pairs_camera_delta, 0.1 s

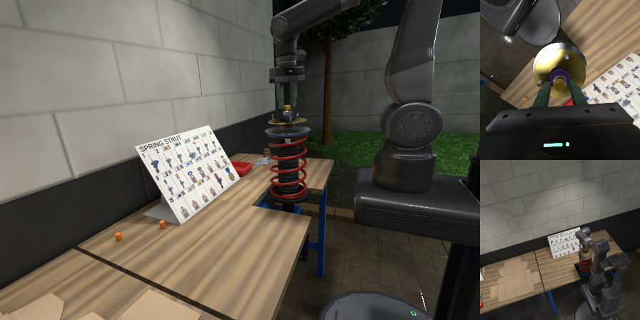R 163 -192 781, 7 95 30, -92 18 -35, 38. Base. Camera 418, -8 -95 -30

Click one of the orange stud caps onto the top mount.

position x=-1 y=-18 z=-4 rotation rx=-0.1 ry=+0.1 rz=-0.1 | base forward=+0 left=+0 turn_left=+0.0
